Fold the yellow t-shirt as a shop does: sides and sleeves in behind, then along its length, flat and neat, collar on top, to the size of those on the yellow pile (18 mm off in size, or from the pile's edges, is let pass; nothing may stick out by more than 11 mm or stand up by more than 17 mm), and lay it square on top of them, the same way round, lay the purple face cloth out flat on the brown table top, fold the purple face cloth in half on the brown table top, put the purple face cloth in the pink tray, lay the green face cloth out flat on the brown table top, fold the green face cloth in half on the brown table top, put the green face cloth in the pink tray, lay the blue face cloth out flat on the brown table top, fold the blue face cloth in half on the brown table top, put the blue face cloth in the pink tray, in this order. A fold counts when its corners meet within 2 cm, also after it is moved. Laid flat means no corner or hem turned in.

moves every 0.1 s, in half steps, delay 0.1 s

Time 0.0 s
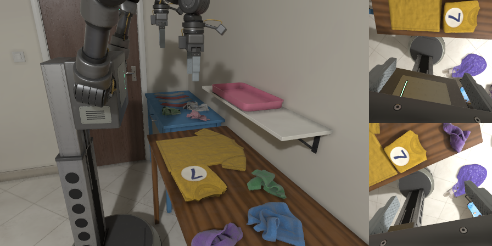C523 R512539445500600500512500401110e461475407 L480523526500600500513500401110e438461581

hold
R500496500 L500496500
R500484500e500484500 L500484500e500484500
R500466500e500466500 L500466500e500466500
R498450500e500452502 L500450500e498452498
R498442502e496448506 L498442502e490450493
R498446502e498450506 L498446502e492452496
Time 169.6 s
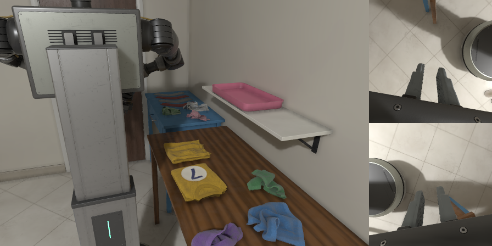C523 R411633580469595509485486598022e489544583 L364633576527595518516515402022e306533530

L502498499 B500500471
B500500463
R505498495 B500500454
R504500501 L504500501500502500500 B500500446
B500500440
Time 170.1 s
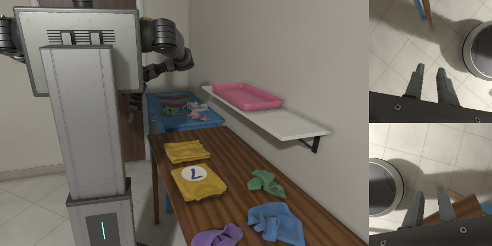C523 R427633581471595513498486599022e502543575 L380633583529595515502515401022e315533543

B500500435
B500500430
R502498496 B500500424
L502498498 B500500421
B500500417
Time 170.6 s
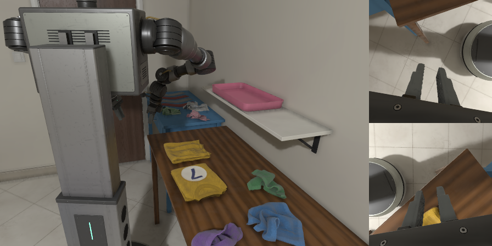C523 R458633576475595520523486596022e529543553 L414633590532595506477514404022e339533568

B500500417
B500500417
B500500416
B500500418
B500500419
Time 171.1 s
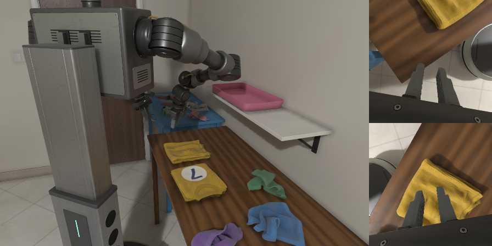C523 R493633560482595526551486585022e553543516 L455633587532595496448514416022e377533588

B500500424
B500500428
B500500432
B500500438
B500500446
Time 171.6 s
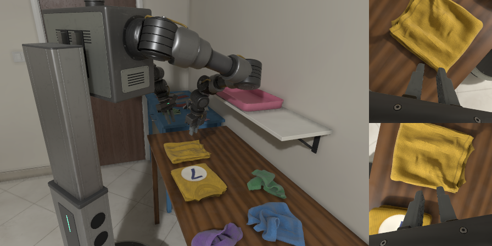C523 R518633538490595530572486568022e564543478 L489633574530595488427514433022e415533596

B500500453
R499500501 B500500460
B500500469
R497500503 L497500503 B500500477
B500500486
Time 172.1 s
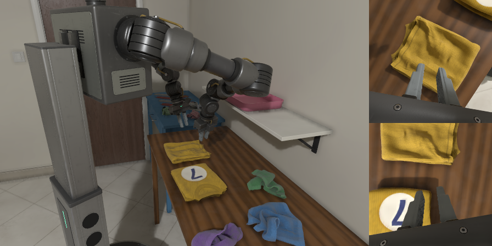C523 R529633522494595532582486556022e566543454 L506633563528595483418514445022e438533596

R497500503 L496500502
hold
hold
hold
hold
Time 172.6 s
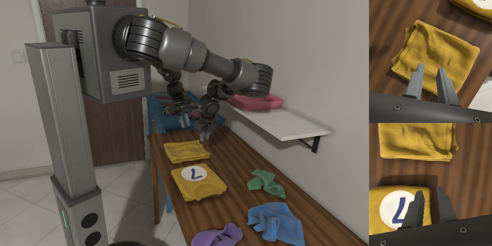C523 R530633521495595532583486555022e565544451 L507633562528595483417514446022e441533596

R498500499500500500519 L500500500500500500519
R488504506500502500500 L492504504500502500500
R474508513498504499500 L481508508500504500500
R457516522497508497500 L469516513498506499500
R445524527495512496500 L461522517497508497500
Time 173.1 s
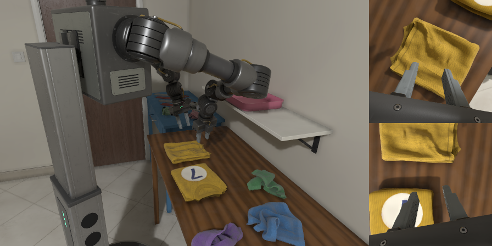C523 R527634523496595531584486553041e564545453 L505634562527595482416514447041e440533596

R435530529494514495500 L454530519497512497500
R433534528494514495500 L452534521498512499500
R435538527494516495500 L452538521498512499500
R436542525494516495500e435534564 L452542518497512497500
R435544522494516495500e434534559 L454544519497512497500
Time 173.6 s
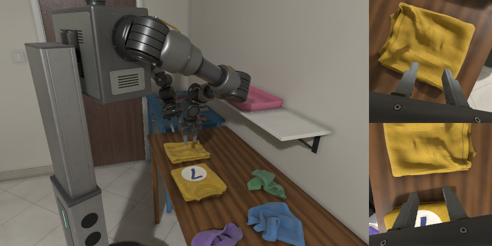C523 R511643530503596526589485543041e552553468 L494643567527594478412515455041e431537600

R435548519494516495500e429536553 L455548517498512499500
R438550516493514497500 L456550516498512499500
R439552515491514495500 L455554515497514497500
R446554510488512496500 L459556516495514496500
R450554508488510496500 L461558513496514499500
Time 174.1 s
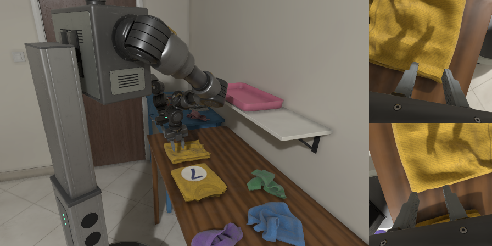C523 R496655534510598519593484532041e534562482 L482655571526593472408515465041e423544601

R462544505490508497500 L471548510496510499500e498526490
R473532504493506497500 L481536505498506499500
R489518501 L490518502
L498506499500502500500
R500500497
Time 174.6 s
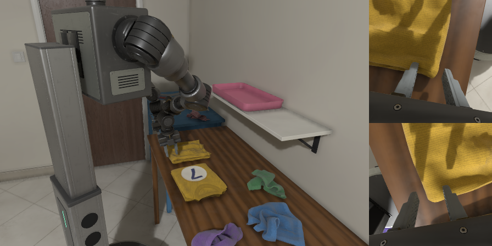C523 R489664536513598511595484529041e519568488 L477664573525592469406516471041e422550599

hold
hold
R502506501 L501504498
R503512503 L503508497
R503516503 L502514494
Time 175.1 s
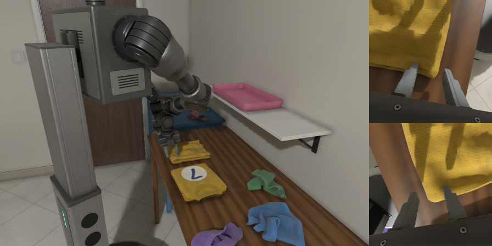C523 R489665536513598512594484529041e519568487 L477665573525592468405515471041e422551598

R503518503 L503516493
R504520501 L502518491
R505520504 L503518493
R505518504497500500500 L502516494
R503516503 L502514494
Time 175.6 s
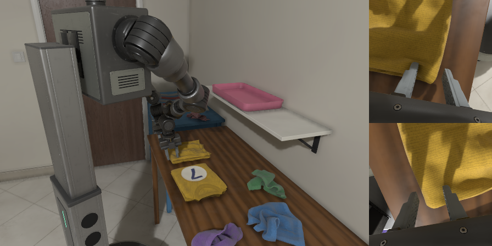C523 R490669536513599511594484529041e517570487 L478669571525592468405515471041e423554596

R503510500500500500500
L501502498
hold
hold
hold
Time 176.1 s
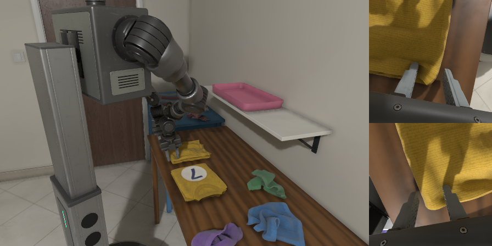C523 R490671536513599511594484529041e515570487 L478671571525592468405515471041e424555595

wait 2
R500504500 L501504498
R502508501 L503508497
R500508500 L503508497
R500506500 L503506497
R500506500 L500506497
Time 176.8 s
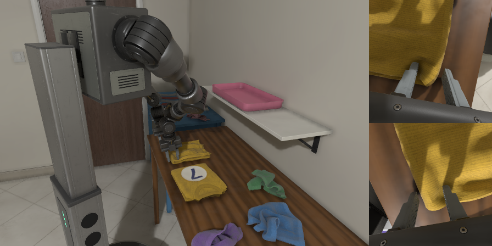C523 R490672537513599511595485529041e515571487 L478672571525592468405515471041e425556594

L500506497
R500504500 L501504498500498500500
R502504501 L501504498
L501504498
L501504498
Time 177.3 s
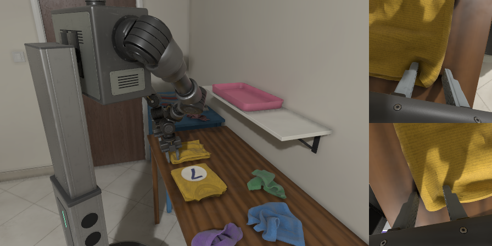C523 R490673537513599511594484529041e514571487 L479673570525592469406516470041e425557593

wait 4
R500500500500500500497 L501502498500500500497
R503500500500500500496 L503502500500500500496
R504500501 L504502501
R506502502 L504502501500500500497
R506500502499500502497 L506502499
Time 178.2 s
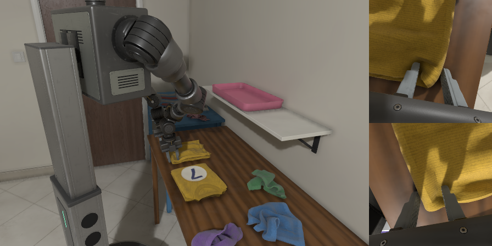C523 R491673537513599511594484529037e514571487 L479673570525592469406516470037e425557593

R506502502 L506502499500500500497
R506502502500500500497 L506502502
R504504501 L504502501499502502497
R504502501500500500497 L506502499
L503504500500500500497
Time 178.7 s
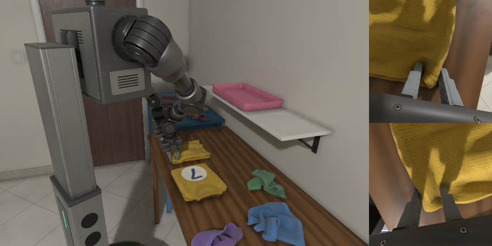C523 R492673537513599511594484529031e514571487 L480673571525591469406516471028e426558593

R502504501500500500497 L503504500
R500504500 L501504498500500500497
R498504499500500500497
R500504500 L498504499500500503497
R500504500500500503497
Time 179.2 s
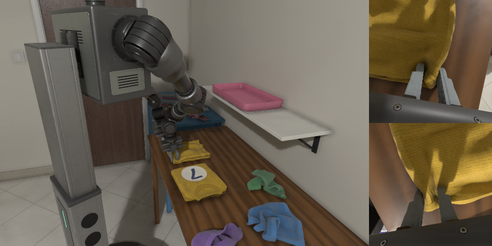C523 R492673537514598511594484529024e514571487 L481673571526591469406517471021e426558592

L498506499499500502497
R498504499499500502497
L498506499500500500497
R498506499500500500497
hold
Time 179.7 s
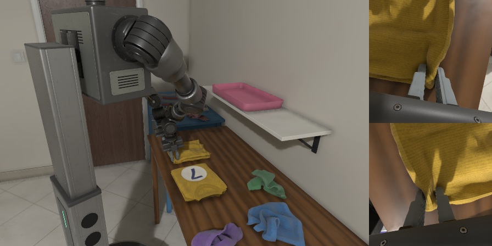C523 R493673537513599511594484529019e514571488 L481673571526591469406516471016e426558592

hold
hold
hold
R498506499499500502493 L500504500499500502494
hold
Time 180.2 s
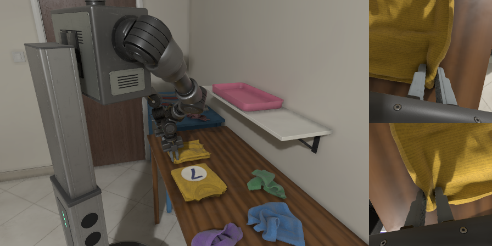C523 R493673538514598511594484529012e515571487 L481673571526592469406517471016e426558593

R498506499499500502496 L500506500499500502494
L498506499500500503496
R498506499499500502497
L498506499500502500497
R501502498 L498502499
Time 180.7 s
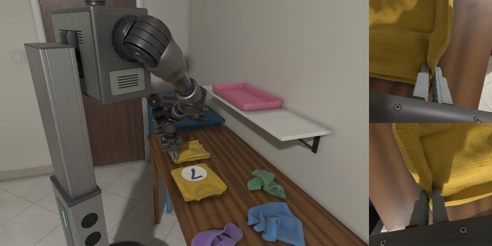C523 R492673538513599511594484529008e514571488 L481673571525592469406516470007e426557592

R501496498 L498498499499500502500
R503488500500498503497 L503490500
R504478501 L506480499500500503500
R507470501500500503500 L507470501500502503500
R509462502 L509464502499502504500
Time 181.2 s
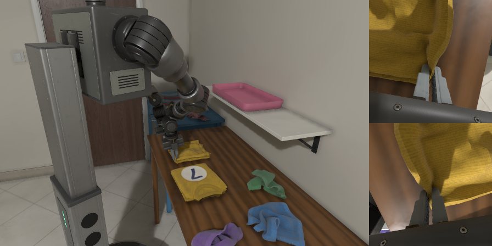C523 R493670538512599511594485530007e517570487 L482670571524592468406515471007e426556593

R510458503499500502500 L510458503499500504500
R510454503497498503500 L510456503499498504500
R515454504499498504500 L513454503499498504500
R517452504499498504500 L517452504498498506500
R520452504499498504500e530468504 L519450502498498506500
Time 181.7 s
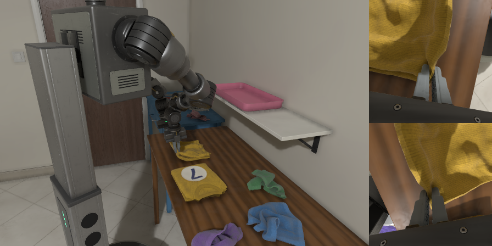C523 R496659539509599511595488530007e523565487 L484659571521592468405511470007e428548597

R520450504497498503500 L519450502498498506500
R520452504497496503500 L519452502498498506500
R519452505499496504500 L519452502498498506500
R522452505499498504500 L517450504498498506500e516460505
R522452502497498503500 L514450501497498507500e516460505
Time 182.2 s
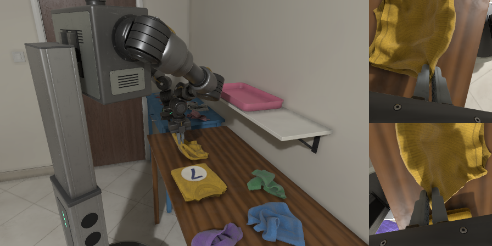C523 R501647540506599510594491532007e531558488 L489647572517593467405506468007e431540599

R520450501497494503500e527460504 L516450500497496507500e515464504
R522450502499492504500e531448507 L514452499497494507500e513468503
R520452501e531440510 L515452497497494507500
R518452500497494503500e529438508 L514450496495494509500
R520452498497492503500e526442506 L513450493497494510500
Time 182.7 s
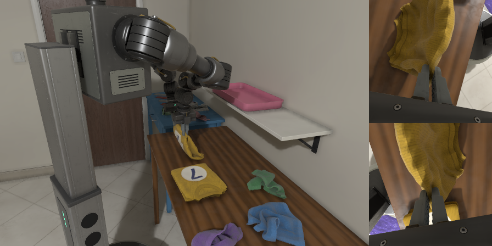C523 R506635540503600509593494536007e538547489 L493635572513593465407499464007e434531600

R521450496497492503500e527440501 L513450493498492509500
R519450495499494504500e527444499 L512450492497492507500
R518450494499494504500e525444497 L509450492497492507500
R516450493497490503500e522446495 L506450489497492507500
R516450493499488502500e521448494 L505450484497490507500
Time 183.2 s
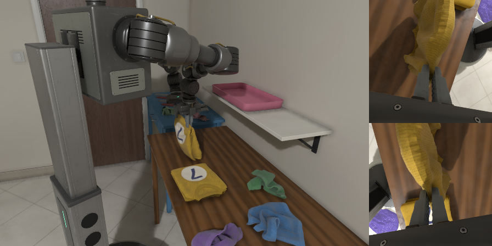C523 R511622539500600508591497542007e545533489 L496622570509592463409492458007e437523600

R516450490499486502500 L504450483497488507500
R516450487499486502500 L504450480498486506500
R514450486499486502500 L502452478496486505500
R513452484497486503500e520454485 L500452474496486505500
R513456484499486502500e516446490 L499454473496486505500
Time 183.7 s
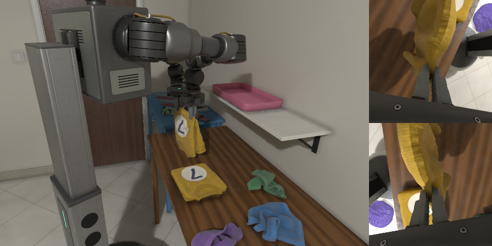C523 R515610536498600507585498552007e550522487 L496610566508592461415486449007e436517601

R513458484499486502500e516450487 L499458473497486503500
R511462483499488502500e516462487 L497462475497488503500
R511464483497490503500e515470484 L499464476497490503500
R509470486499490502500e513474487 L498470477497492503500
R506476489499492502500 L497478482499494504500
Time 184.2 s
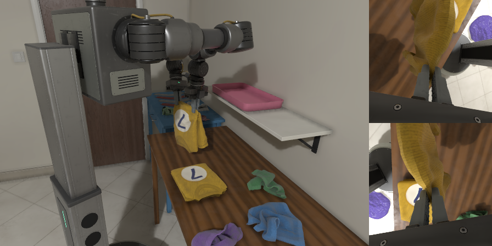C523 R518600532495600505580500560007e554511483 L496600559510591461421483441007e434512603

R505484491500494500500 L499484486499494502500
R501490493500496500500 L499488489499496502500
R501494496
hold
hold
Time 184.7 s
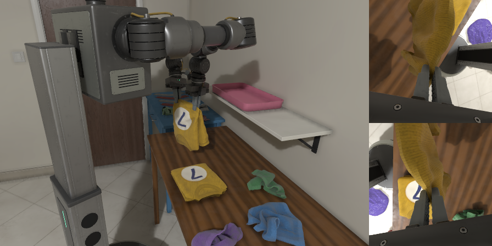C523 R519597531495600505577500563007e556508481 L496597557510591460423482439007e434510603

hold
hold
hold
L500498500500498500500
hold
hold
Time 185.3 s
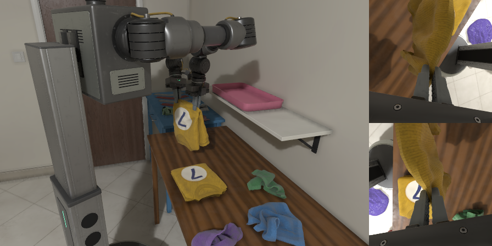C523 R519597531495600505578500563007e556508481 L496597557510591460423482438007e434510603

R501498496500496500500 L499500494500498500500
R505498491500494500500 L500498484499496502500
R508498484500492500500 L500498474496492502500
R512496476500488500500 L501496464495488503500
R515496469500484500500 L501496454493484505500
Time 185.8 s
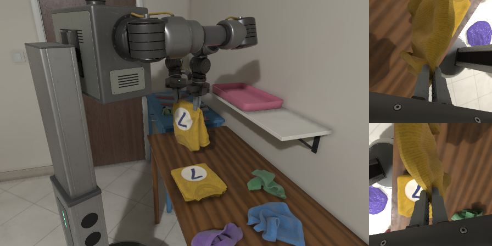C523 R520597529495600505576500566007e557507480 L496597554511591460425481436007e434511603

R518494465500482500500 L503496446492482506500
R522496461499480502500 L504496438491478505500
R523496456499478502500 L503494433491476505500
R522496454500476500500 L503496430491476505500e515518491
R522496454500474500500 L505496427489476507500e520516488
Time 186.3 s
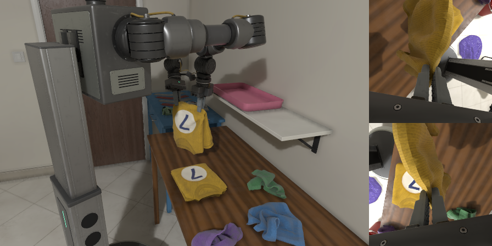C523 R524596520494600504565501576007e562506472 L496596541514589456438473427006e436516601

R523496452500474500500 L506498425488476506500
R525498451500474500500 L507498425488474506500
R523498452500474500500 L508496427489474507500
R522498454500474500500e521488455 L509498425489474507500
R523498452500474500500 L512498425489474507500
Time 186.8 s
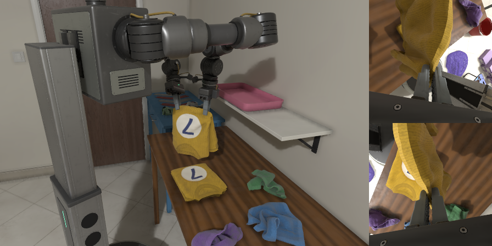C523 R530595509493600503547500589007e568505461 L498595523519585451456463418006e441521598

R522498451500476500500 L514498426489474507500
R522500451500476500500 L515500427488474506500
R521498452500474500500 L518500430489476504500
R521500452498476499500 L520500431490476502500
R521502452498478499500 L518500430492478501500e542520462
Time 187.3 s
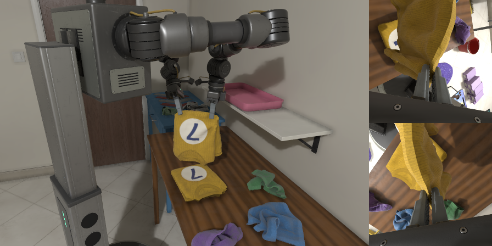C523 R536595497493600502526500596007e572503449 L502595504526582448476454415006e450528590

R521502452500478500500 L518500430492478501500
R521502452500478500500e510496449 L520502428493478499500
R519500454500478500500e508492455 L522500428493478499500
R519504454500478500500e508498452 L520504431493478499500
R518504455500478500500e507500454 L519504433493478499500
